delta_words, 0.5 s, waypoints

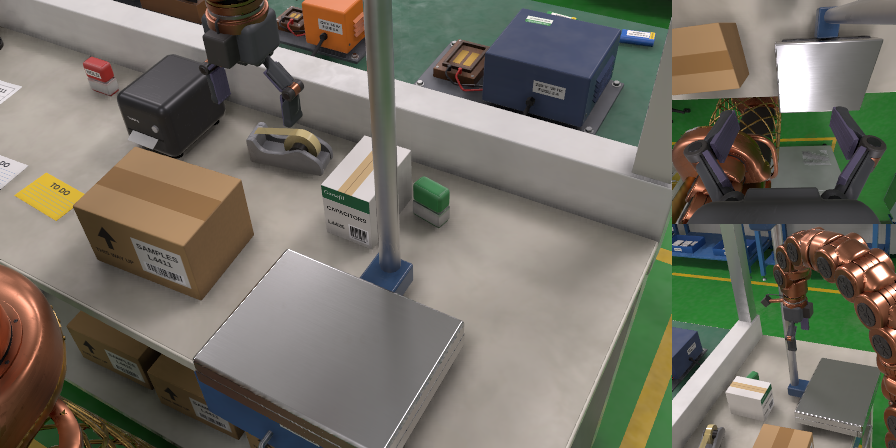R -143 547 745, 0 100 0, 85 0 -53, 96. Camera 919, -6 71 70, 100 8 0

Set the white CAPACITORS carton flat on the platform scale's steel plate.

R right 19 down 38 away 30 tipaway 3 tipright 2
